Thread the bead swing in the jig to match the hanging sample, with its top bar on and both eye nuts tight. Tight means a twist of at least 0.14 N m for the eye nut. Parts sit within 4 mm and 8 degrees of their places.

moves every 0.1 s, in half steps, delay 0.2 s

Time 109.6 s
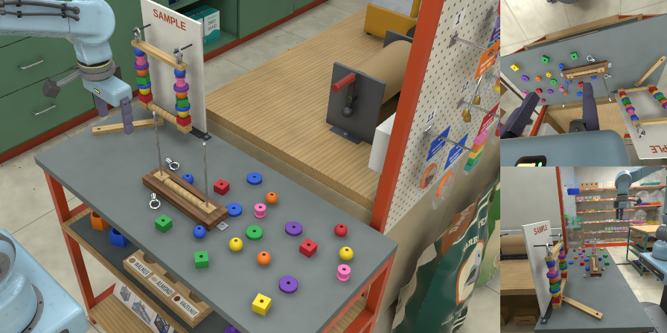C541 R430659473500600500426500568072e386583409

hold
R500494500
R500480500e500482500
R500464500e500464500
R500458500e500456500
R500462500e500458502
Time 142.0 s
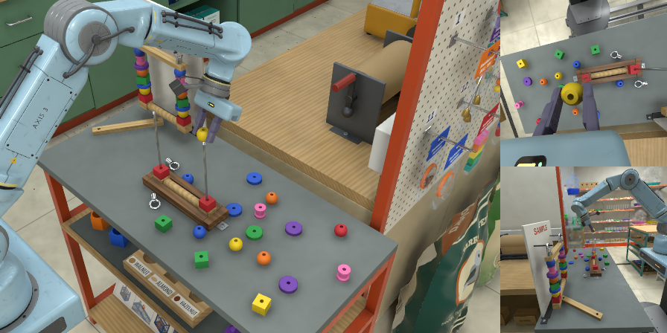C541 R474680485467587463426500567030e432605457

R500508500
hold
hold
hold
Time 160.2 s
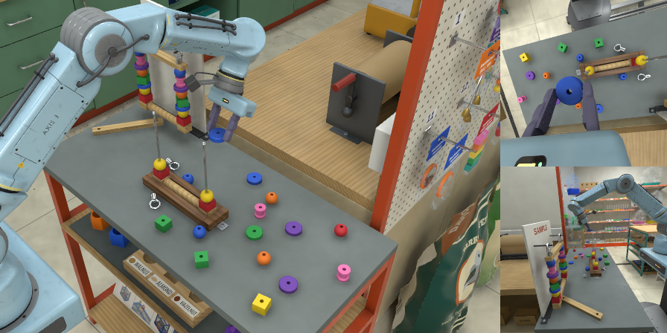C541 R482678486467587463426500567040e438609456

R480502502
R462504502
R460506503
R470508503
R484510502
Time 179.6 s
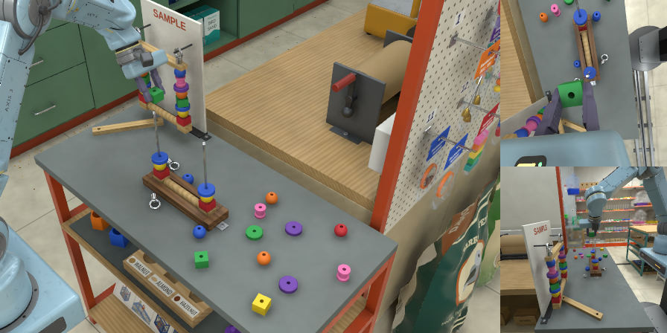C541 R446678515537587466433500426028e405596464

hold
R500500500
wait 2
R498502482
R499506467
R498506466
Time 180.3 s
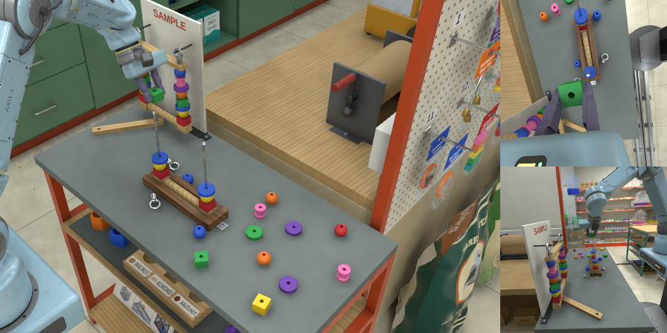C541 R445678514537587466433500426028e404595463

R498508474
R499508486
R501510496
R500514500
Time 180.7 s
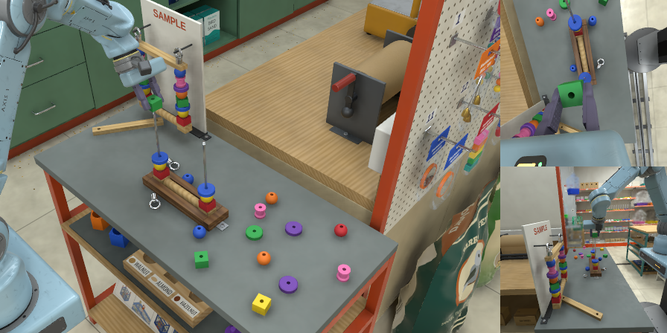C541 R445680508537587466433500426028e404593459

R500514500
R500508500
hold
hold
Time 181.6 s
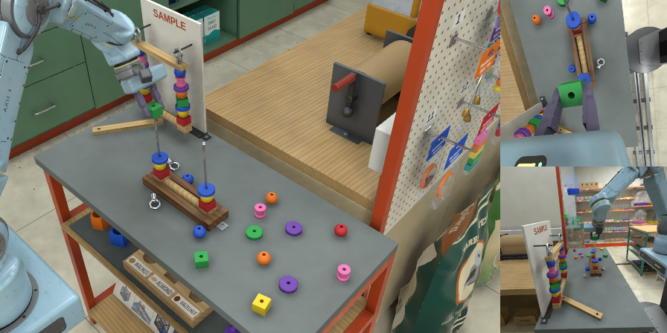C541 R445687508537587466433500426028e405595462

R500588500
R500588500
R500578500
R500564500
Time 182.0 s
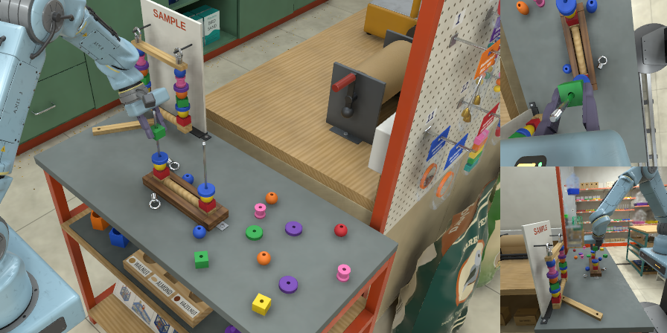C541 R445705508537587466433499426028e409603470

R498546500
R498530500
R500516500
R500506500500500500513
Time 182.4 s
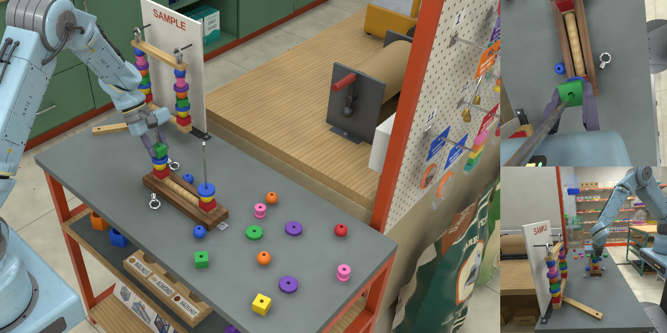C541 R445715508537587466433500426028e410609475

hold
hold
hold
hold
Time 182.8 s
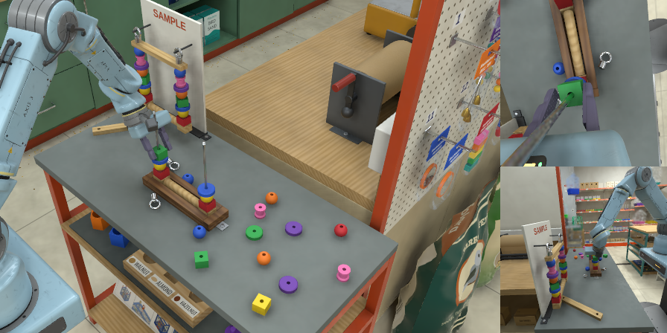C541 R445716508537587466433500426042e410609475

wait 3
R492478502
R482454504500502500500
R480440504502510500500
R487436505500520500500
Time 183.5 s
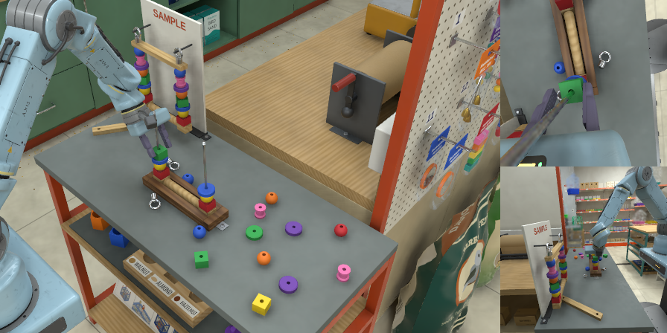C541 R443711509537587466432500426042e409606473

R495426497500530500500
R502420489500536500500
R507416484500538500500
R508418482498538500500
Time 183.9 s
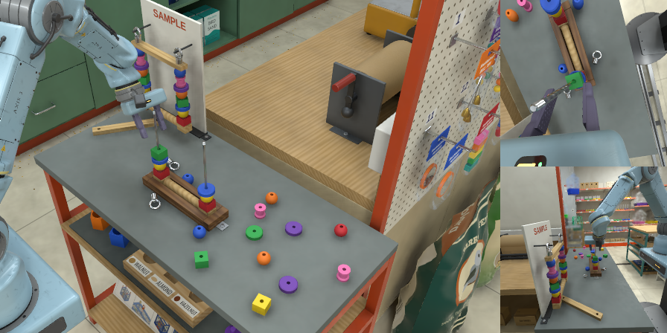C541 R442695508530587460419501441042e407600468

R510416481498536500500
R510418479500536500500
R514422472500538500500
R521428465500538500500
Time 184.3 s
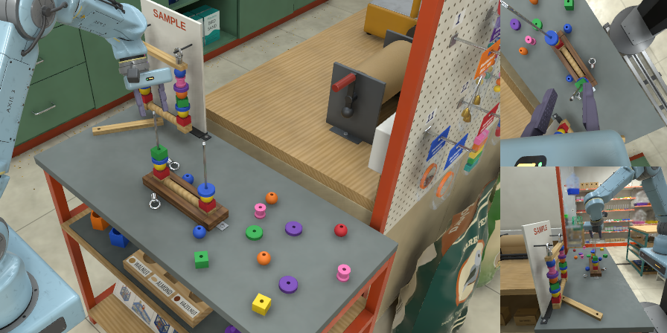C541 R444677504517587453406500466042e406595462

R531442454498538502500
R537454445498538502500
R543472437500536500500
R546488432500536498500
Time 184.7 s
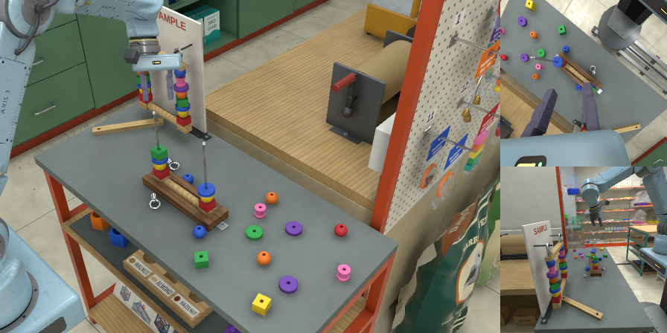C541 R450664495502587450400500494042e409591455

R546504432498536500500
R547514434500536500500
R545522435500536500500
R543528437500538500500
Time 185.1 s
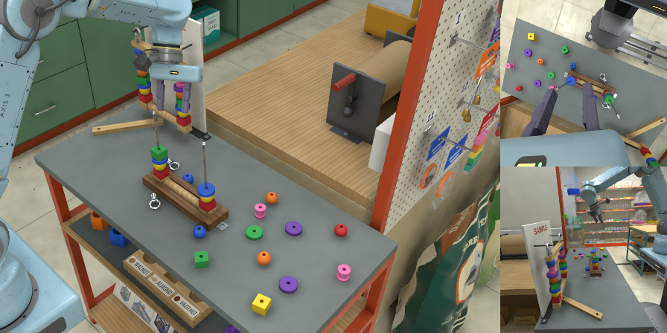C541 R460664480489587451402500522042e414590449

R542538439500538500500
R540544442500536500500
R536552449500536500500
R533558454500536500500
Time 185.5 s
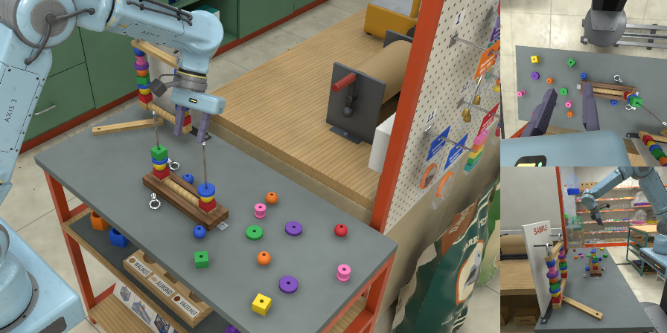C541 R469672467476587456412500548042e422592446

R530566459500536500500
R525572464500538500500
R521576473500538500500
R516578480500536500500
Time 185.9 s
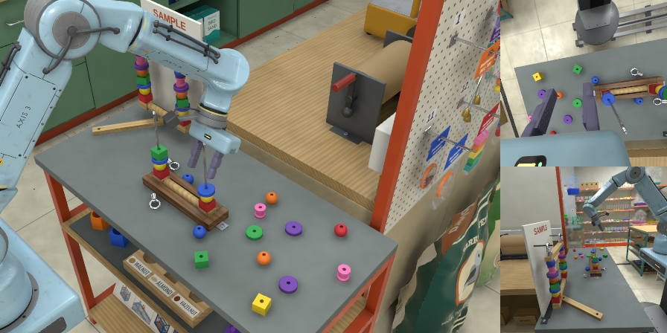C541 R475686458464587465429500571042e432597447

R513582485500536500500
R510582488500536500500
R508582488500538498500
R506582490500538498500
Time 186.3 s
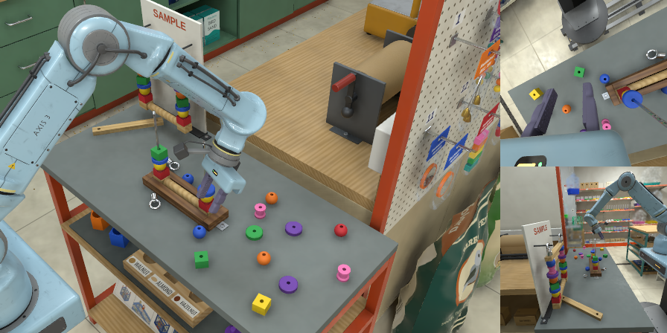C541 R478704454456586476452500587042e442606449

R506582490500536500500
R504580491502534500500
R500568492502526500500
R499550494500516500500
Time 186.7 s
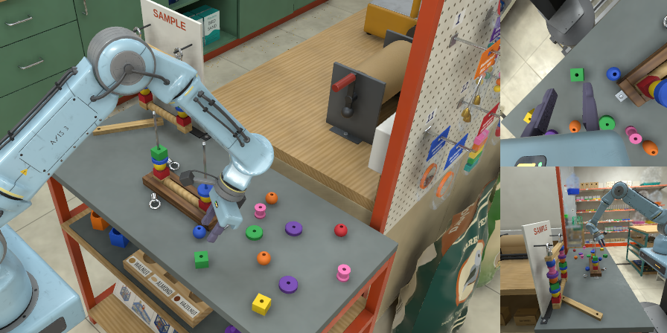C541 R480722452451586489477500597042e451616449

R500532498
R498516500500502498500
hold
R500500500500500500500
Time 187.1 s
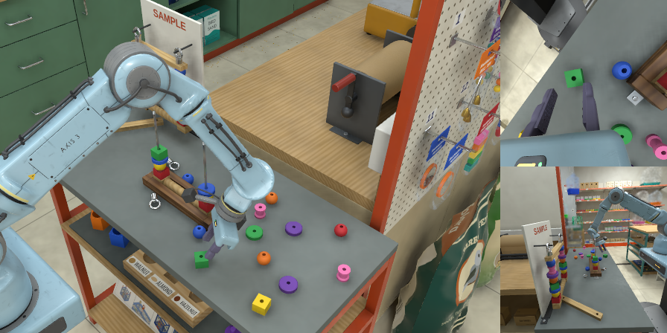C541 R479729451451587492485500599042e454621450

hold
hold
hold
R494516499
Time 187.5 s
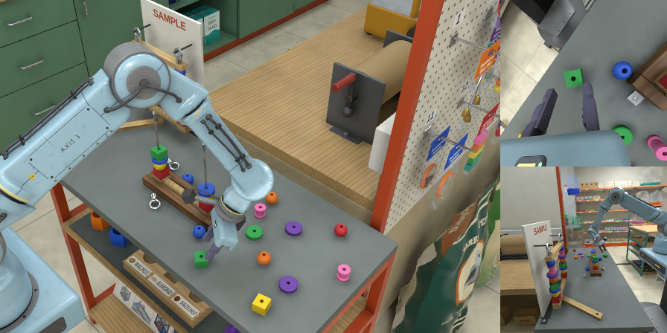C541 R479729451451587492485500599042e454621450

R489534498
R487544499
R487542497
R489532494
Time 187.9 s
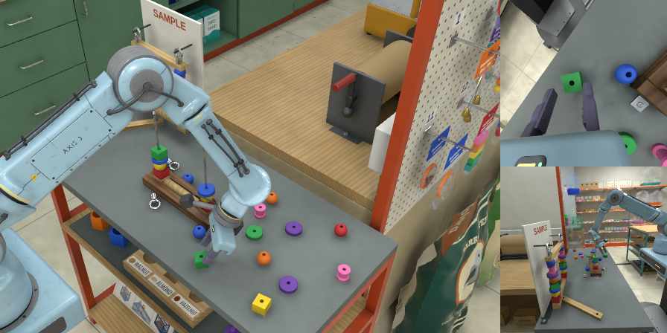C541 R477735451451587492485500599042e456624451

R495520495
hold
hold
R498500500
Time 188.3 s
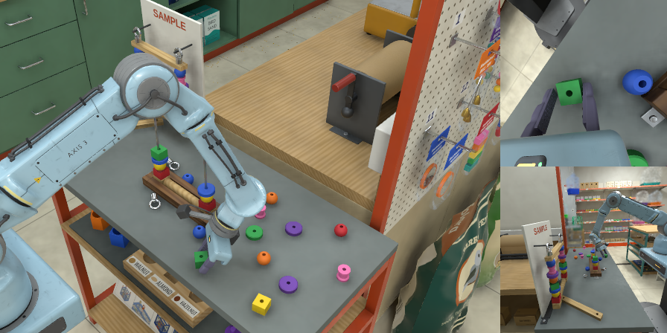C541 R476740450451587492485500599042e458627451

hold
R500500500500500500460
R500500500500500500460
R500500500500500500461
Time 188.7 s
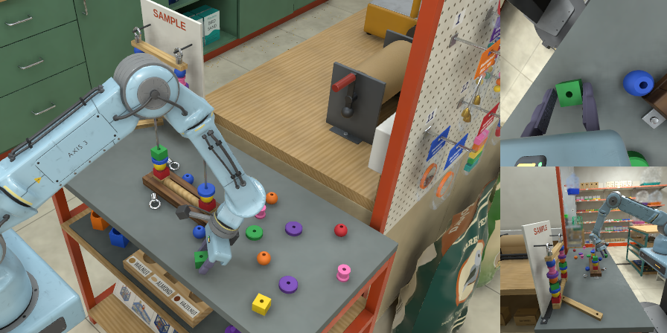C541 R476740450451587492485500599039e457627451

hold
hold
hold
R500496500
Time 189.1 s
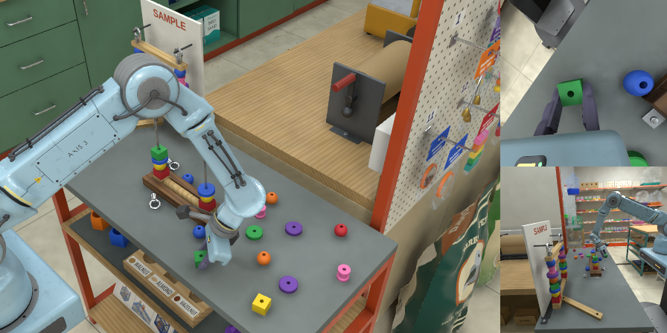C541 R476740450451587492485500599028e457627451

R501476504500498500500
R502454508500496500500
R502432518500488500500
R504416528500478500500
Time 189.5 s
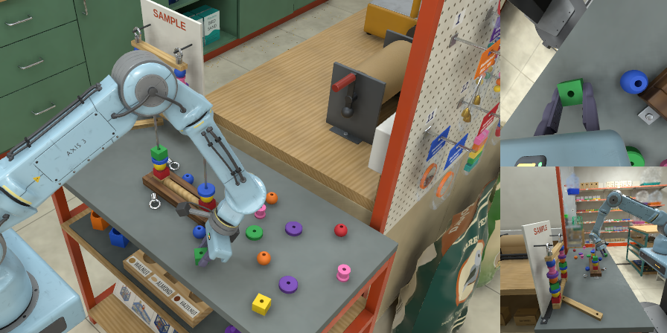C541 R476735451451587492483500599028e455623451

R506408536500472500500
R509406539500470500500e457458510
R509408541500472502500e459464509
R509410541500472502500
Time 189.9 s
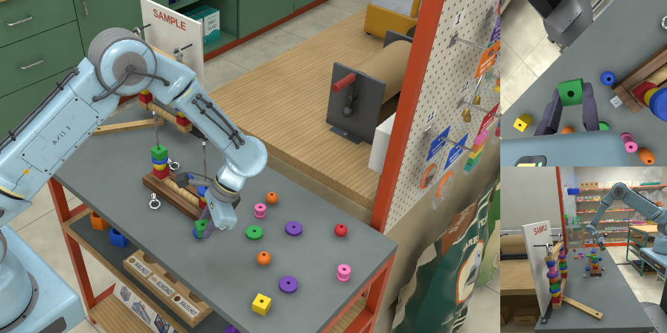C541 R477716458454587483465500594028e446613452

R510408543500470500500
R508410547498470500500
R511410549498472500500
R513414548500472502500
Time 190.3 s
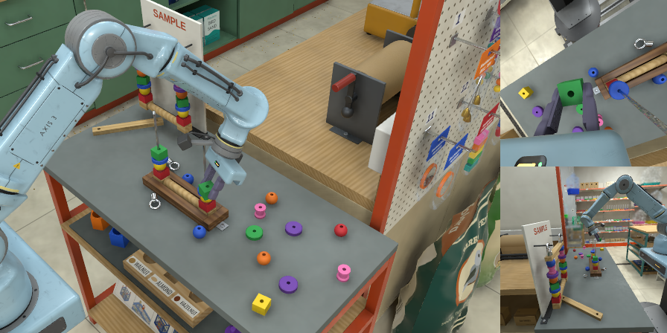C541 R479696467458587473446500584028e439607453

R513422550500472502500
R511436551500476500500
R507462550500482500500
R501486543500488500500
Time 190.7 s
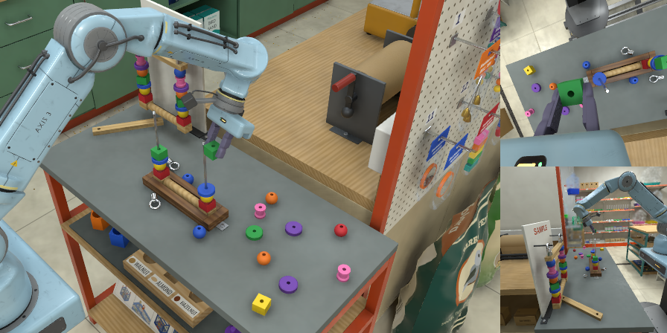C541 R482679478464587465430500572028e436606455

R498502529
R497506515500498500500
hold
hold
